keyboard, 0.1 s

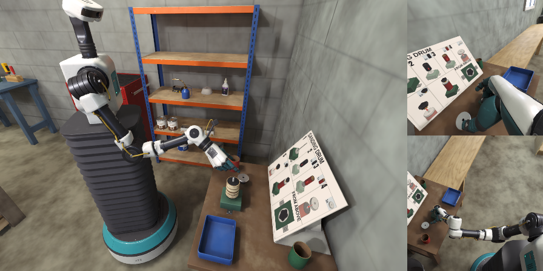R 133 565 646, 73 67 17, 23 0 -97, 51, tips 15 1 125, 15 92 126, 6 43 74, -10 40 66, -21 39 59. Base. Camera 717, 0 54 84, 100 1 0

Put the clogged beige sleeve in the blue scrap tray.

> a10 r7 s18 q2 x1
